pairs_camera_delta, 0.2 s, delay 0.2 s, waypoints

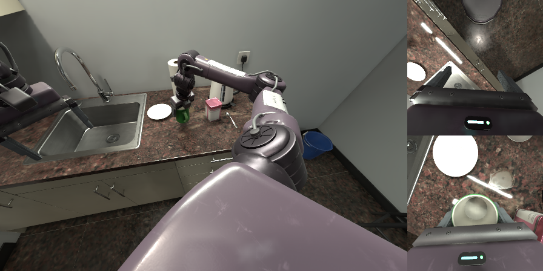R -121 -133 730, -22 41 88, 75 -51 43, 80. L -352 6 341, 0 64 77, -56 63 -53, 110. Camera 581, 0 -64 -77

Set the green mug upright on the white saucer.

R: position x=-44 y=-24 z=+14 rotation rx=+0.4 ry=+1.0 rz=+1.1 grip=-10 | L: position x=+0 y=+1 z=-1 rotation rx=+0.1 ry=+0.0 rz=+0.0
